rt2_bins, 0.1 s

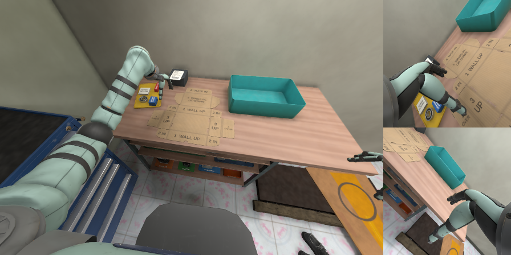R 293 -451 1000, 0 0 -100, 100 0 0, 81, tips 13 -10 103, 18 89 104, 3 90 105. L 629 194 981, -11 -3 -99, -95 30 9, 81, tips 13 10 103, 18 -89 104, 3 -90 105. Base. Head 6 46. Camera 134 9 1368, 60 8 -79, 11 -99 -1

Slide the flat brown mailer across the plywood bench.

0 128 128 128 128 128 128 0 128 128 128 128 128 128 128 128 128 126 144 116 132 129 128 0 128 128 128 128 128 128 128 128 128 128 128 128 128 128
